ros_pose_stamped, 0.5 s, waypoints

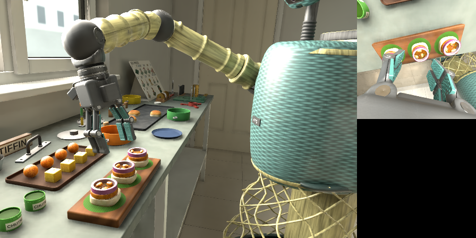R 686 261 126, -27 7 -96, -73 -66 16, 67. Camera 640 855 331, -17 -95 -24, -99 16 5
pose: {position: {x: 0.6861, y: 0.2606, z: 0.1265}, orientation: {x: 0.902, y: -0.409, z: -0.138, w: 0.025}}
gripper: {position: 0.0667}

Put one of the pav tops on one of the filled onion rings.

pose: {position: {x: 0.6824, y: 0.1135, z: 0.1344}, orientation: {x: 0.894, y: -0.448, z: -0.008, w: 0.004}}
